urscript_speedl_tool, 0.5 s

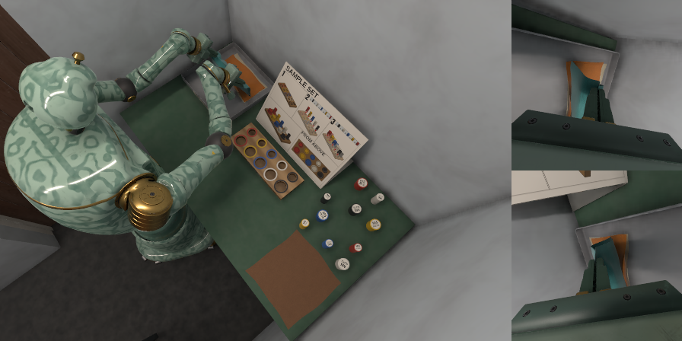R -70 1042 767, 52 77 38, -61 64 -46, 2. L -192 1042 920, 50 77 40, 62 -64 46, 2. Base. Camera 1164, -1 94 34, 100 1 0

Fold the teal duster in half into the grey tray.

speedl(in_tool([0.000, 0.020, 0.000, -0.02, 0.00, 0.00]), a=5) # right
rq_move(243) # right
speedl(in_tool([0.000, -0.020, 0.000, 0.03, 0.00, 0.00]), a=5) # left
rq_move(255) # left
set_base([0.000, 0.000, 0.000])
